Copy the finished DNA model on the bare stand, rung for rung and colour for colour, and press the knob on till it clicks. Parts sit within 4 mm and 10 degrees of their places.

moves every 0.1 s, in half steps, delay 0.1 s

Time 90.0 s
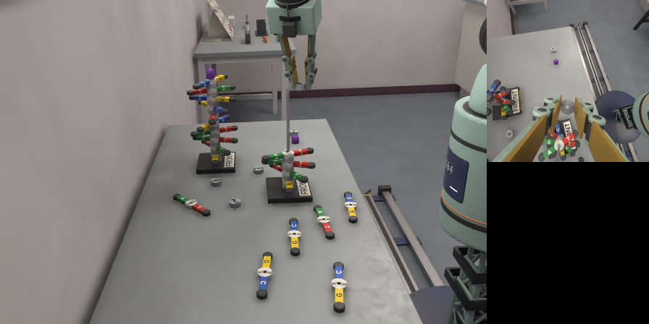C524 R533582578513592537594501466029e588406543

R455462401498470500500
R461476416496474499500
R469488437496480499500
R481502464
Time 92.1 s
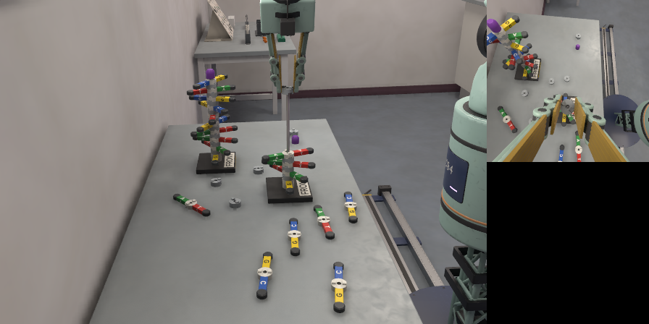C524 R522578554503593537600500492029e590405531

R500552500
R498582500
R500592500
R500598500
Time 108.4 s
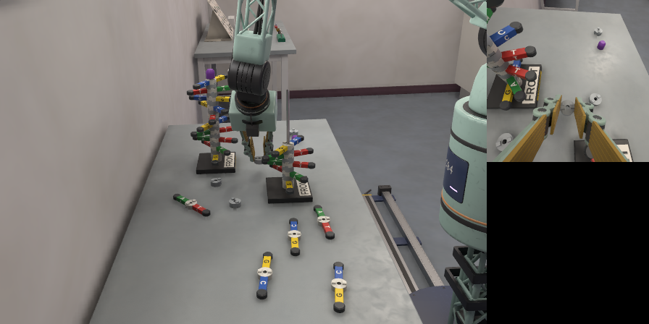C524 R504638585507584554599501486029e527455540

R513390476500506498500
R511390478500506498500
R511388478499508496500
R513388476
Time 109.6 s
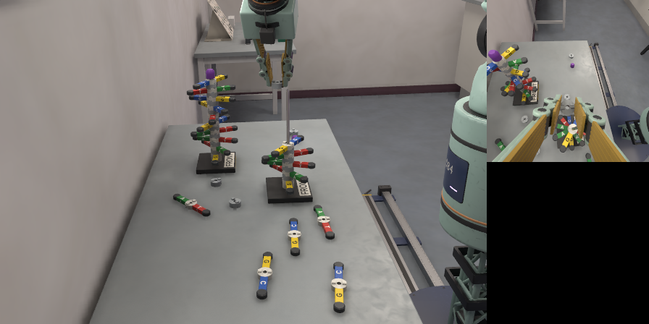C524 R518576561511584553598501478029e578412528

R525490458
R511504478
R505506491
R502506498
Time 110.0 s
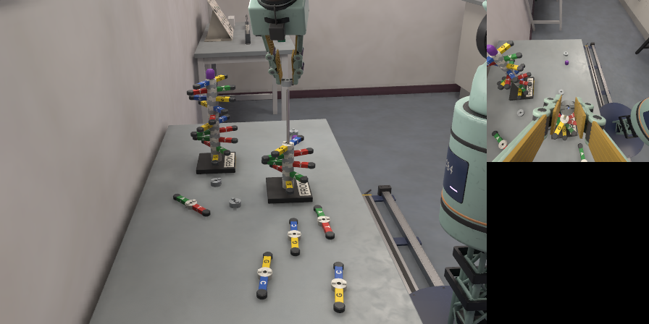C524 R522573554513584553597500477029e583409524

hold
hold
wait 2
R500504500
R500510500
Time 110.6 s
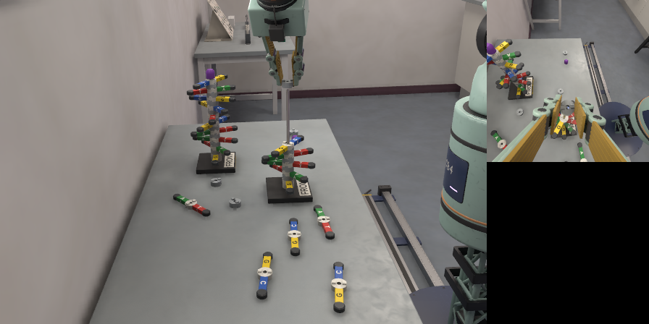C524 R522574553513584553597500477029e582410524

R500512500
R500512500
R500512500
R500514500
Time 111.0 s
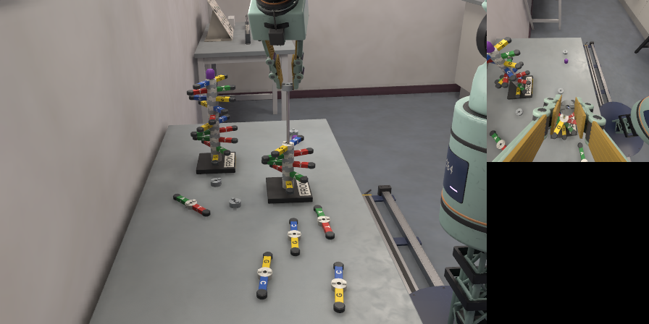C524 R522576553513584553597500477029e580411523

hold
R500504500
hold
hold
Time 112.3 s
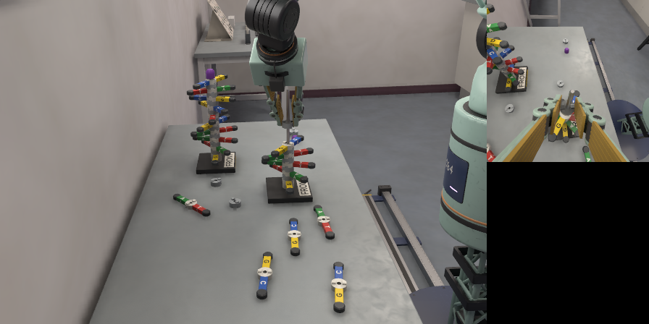C524 R522603553514583554597500476029e558425518

R500542500
R500528500
R500514500
hold
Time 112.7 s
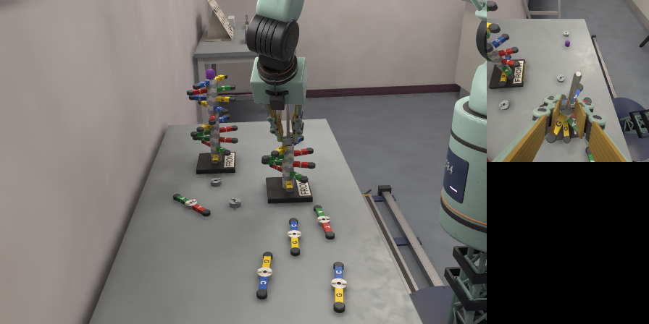C524 R522613553513584553597500476029e551432517

hold
R500500500
hold
hold
hold
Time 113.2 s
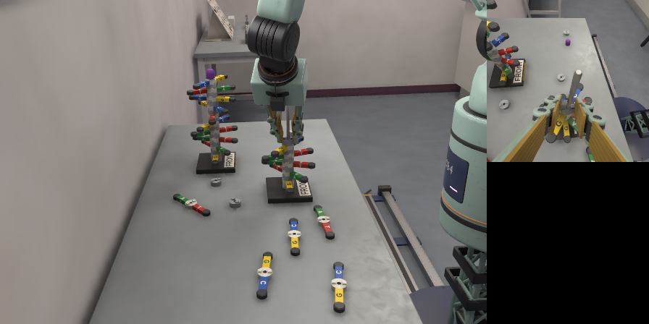C524 R522613553513584553597500476029e551432517

R500500500500500500521
hold
hold
hold
hold
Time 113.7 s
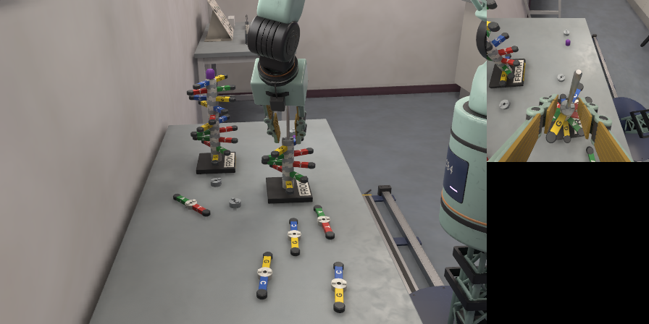C524 R522613553513584553597500476050e551432517

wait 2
R498488488
R496474470
R498468452500496500500
R502476441500494500500
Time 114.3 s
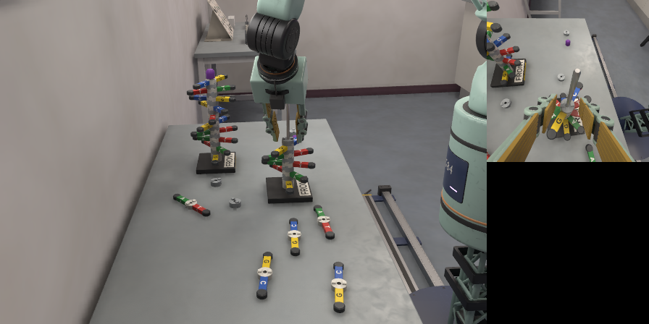C524 R522611551513584553597500476050e553430516

R511494432500492500500
R518512425500488498500
R526538422500484498500
R534554425498482498500
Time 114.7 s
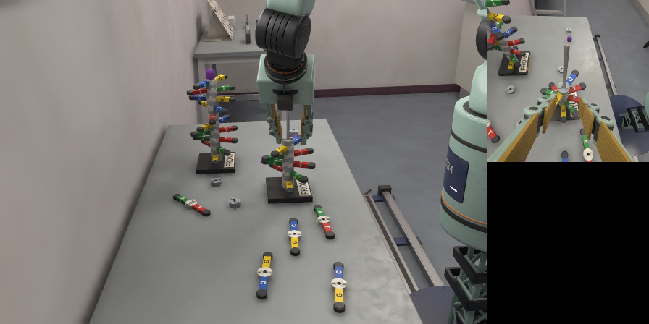C524 R524609537509584554598501482050e558429506

R539566430498482500500
R539572432498480500500
R542576436498482498500
R543576442496484499500
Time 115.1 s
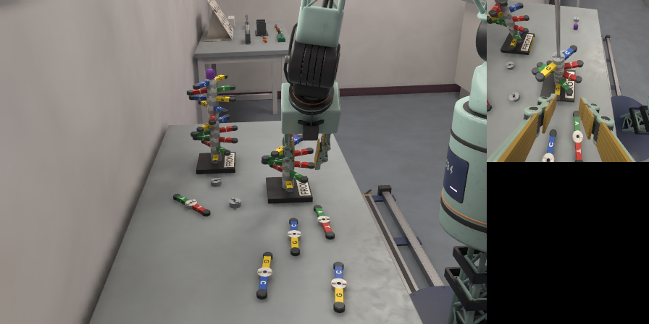C524 R531621522501583556600501496050e555437488

R538574455496488499500
R531568464496490499500
R521552477496494499500
R511532489
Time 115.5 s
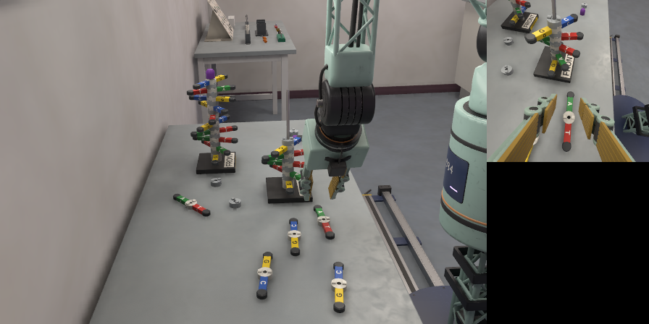C524 R539637512496583556600501506050e552449471

R503514496
R500504498496500499500
R500500500
hold
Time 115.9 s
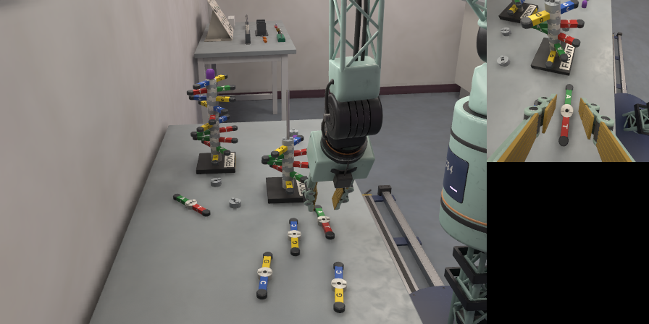C524 R540641510496583555600500508050e550453468

R500502500
R500518500
R502538500
R500548502
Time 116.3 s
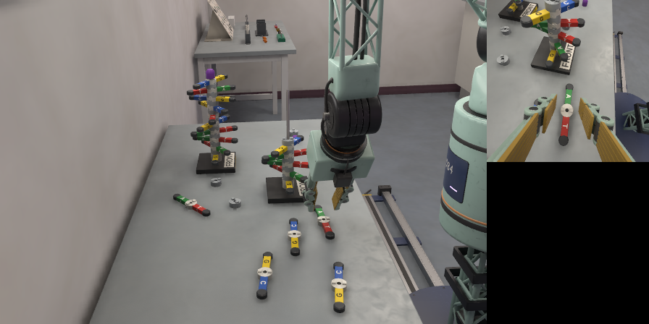C524 R540642510496584554600500508050e550453468

R502538500
R500522500
hold
hold
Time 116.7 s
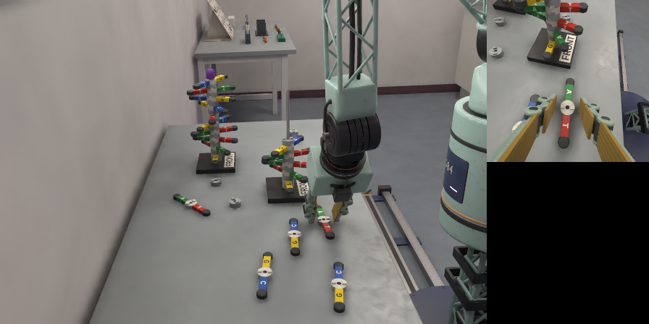C524 R541650511496584555600500507050e545461465

R500500500498500500470
hold
hold
hold
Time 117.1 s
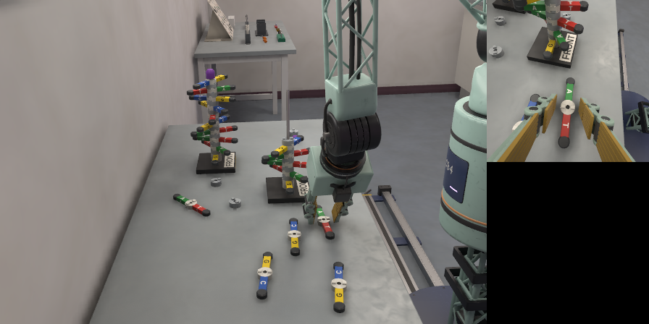C524 R540650511496584554600500508047e545461465

hold
hold
hold
hold
R499476506
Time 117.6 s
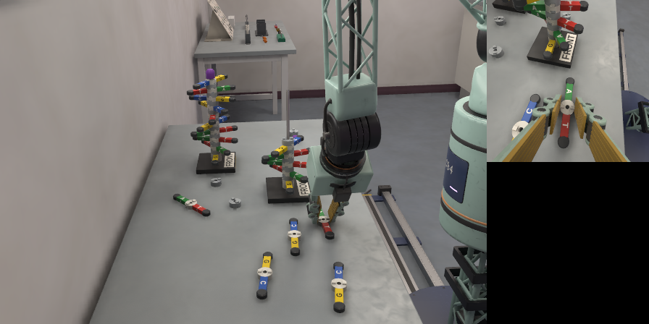C524 R540650511496584554600500508031e545461466

R496448515
R492418527
R489402536
R489392542502502498500
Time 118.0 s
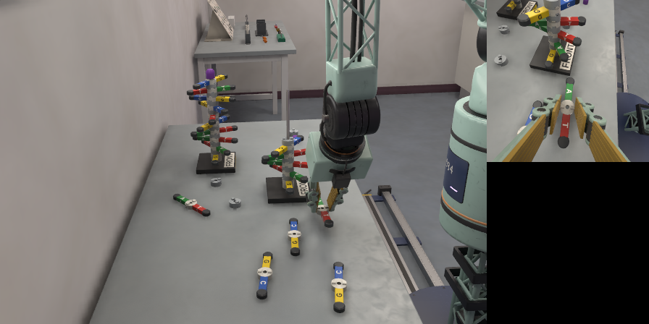C524 R539641513495584553600501508031e549451472

R491390541504504499500
R493390541
R495390541506504499500
R495390541504506499500
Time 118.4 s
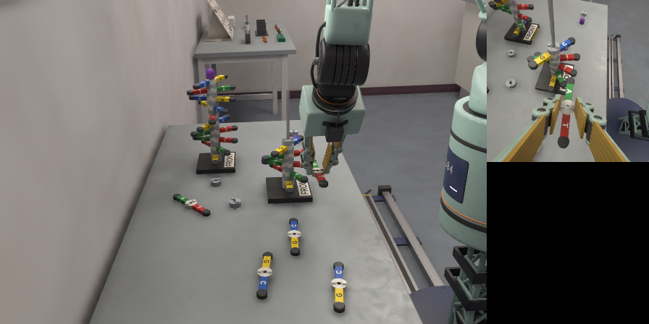C524 R538618522496585553600500506031e562431489

R494390543504506499500
R490392546504506499500
R485396550504506499500
R475402558506506499500
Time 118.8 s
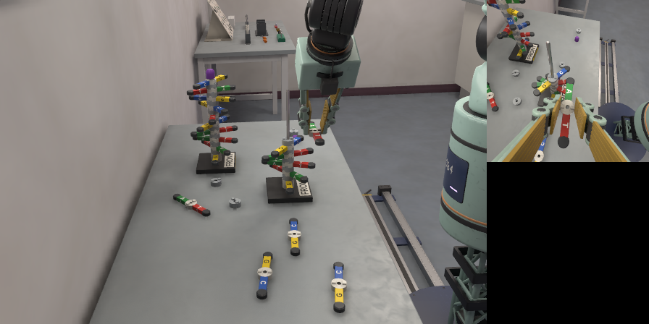C524 R537596531498585552600501503031e579414505

R466410565506506499500
R453426573
R448444576
R454468563504502501500
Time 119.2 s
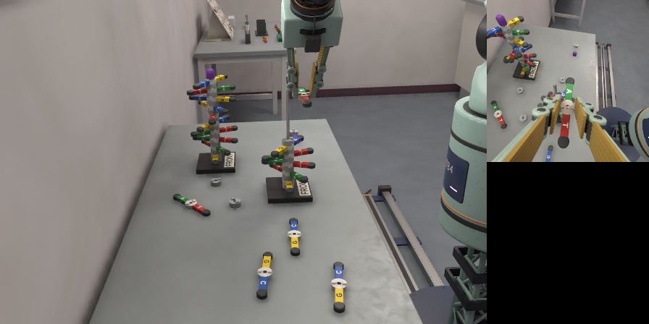C524 R530577544501585552600500499031e591406519

R467488541
R481502521
R491506507
R496506501
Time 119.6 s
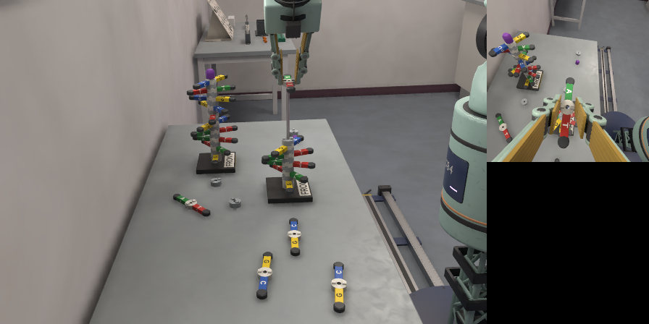C524 R523573553502585553600500498031e590406524

R498504500502498500500
R500500500
hold
R500500500
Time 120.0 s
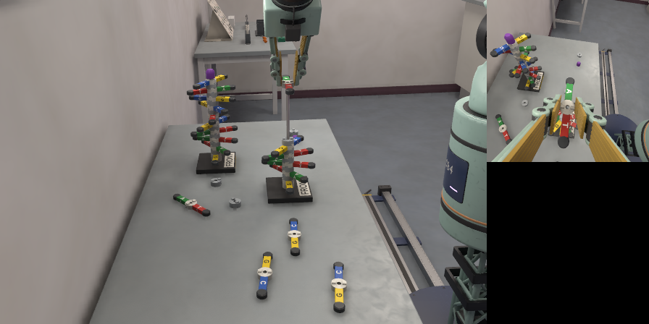C524 R523574553501584555600500499031e588407523

R500506498
R500510498
R500512498
R500512500
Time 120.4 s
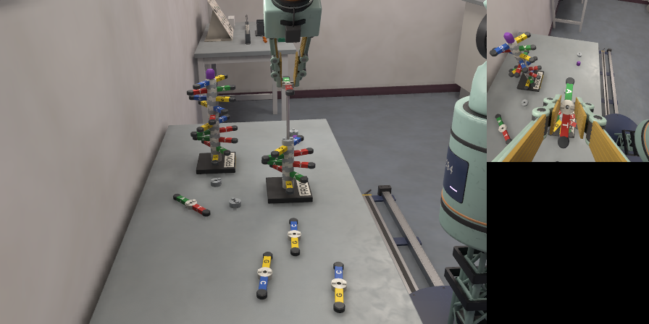C524 R523575553501584554600500499031e587407523

R500512500
R500512500
R500508500
R500504500
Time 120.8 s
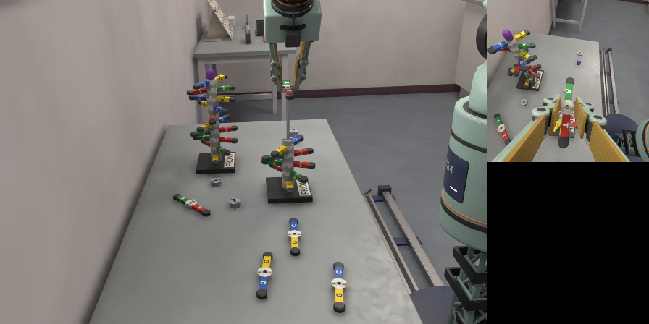C524 R523577553501584555600500499031e585408522

hold
hold
R500526500
R500554500
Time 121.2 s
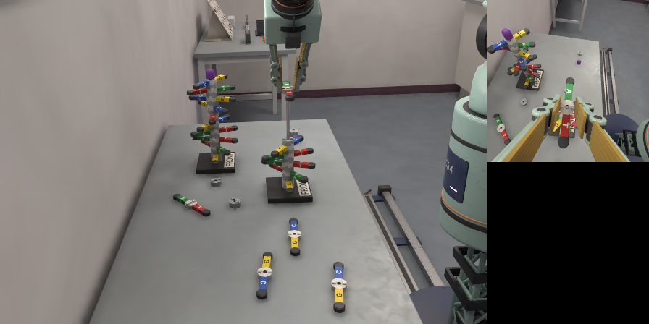C524 R523578553501584554600500499031e585408522

R498580500
R500590498
R500588498
R502580500
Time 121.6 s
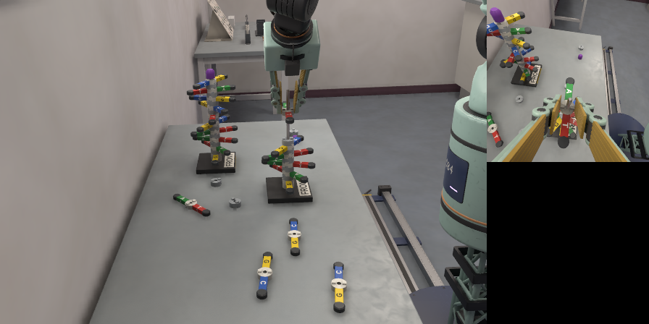C524 R522595553501583555600499498031e572416519

R502564500
R500552500
R500536498
R500524500
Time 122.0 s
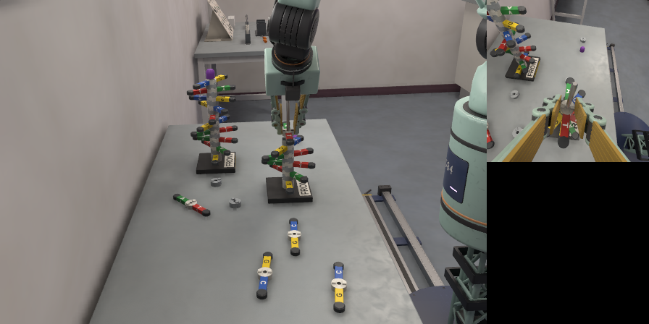C524 R523608553501584555600499499031e560425516

R500512500
hold
hold
hold
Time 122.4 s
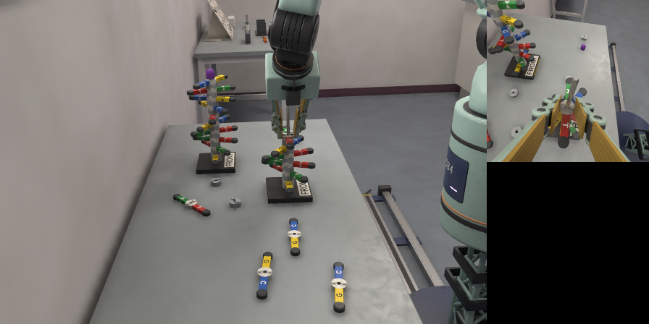C524 R523610553501584555600500499031e557427515

R500502500500500500519
hold
hold
hold
R499488490
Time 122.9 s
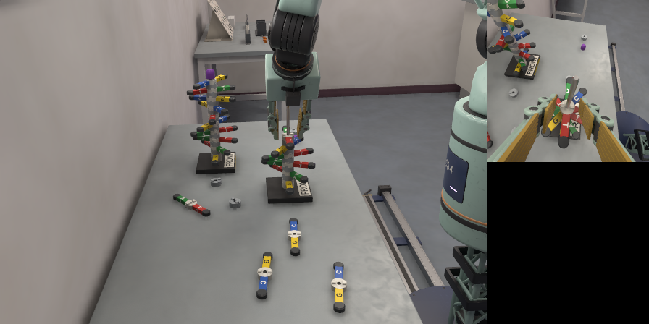C524 R523610553501584555600500499050e557427515

R497468474
R491454461
R480454456
R469470466
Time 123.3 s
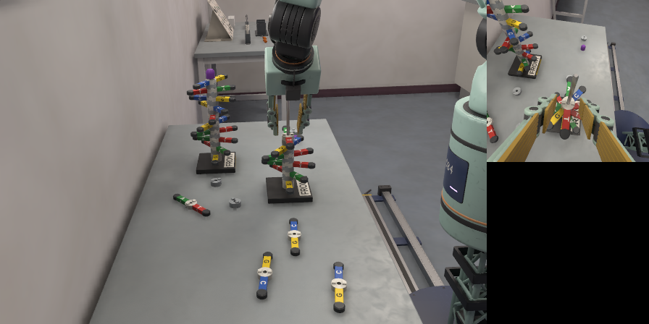C524 R522605548500584555600500499050e562423514

R457486478
R445512495
R431534511500498500500
R421552527500494500500
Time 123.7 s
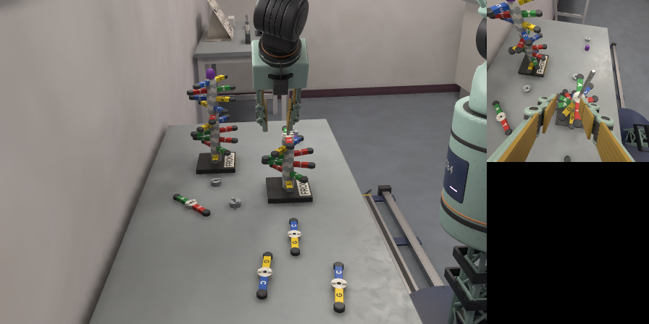C524 R513601543501584555600500499050e562424512

R420560537500492502500
R423564545499490504500
R426562550499488504500
R426564552501488504500
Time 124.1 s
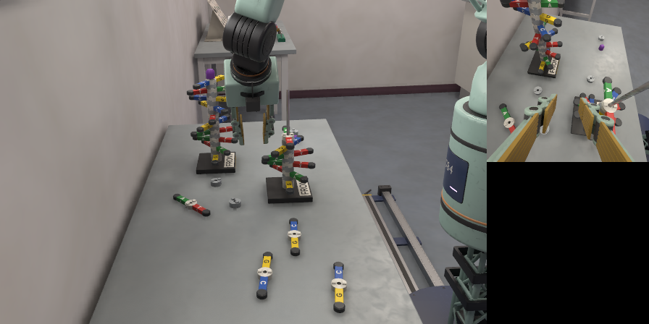C524 R498613550500584554600498502050e547435515

R426564554501488504500
R428566552501488504500
R432566553501490504500
R440568548501492506500
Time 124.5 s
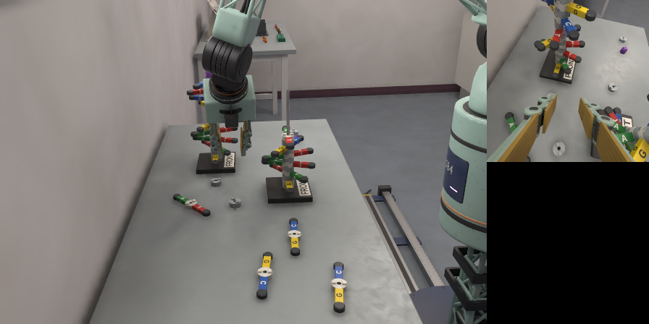C524 R483626561497584554600498509050e534448522

R449564541
R465550529501494504500
R482534515
R493516505
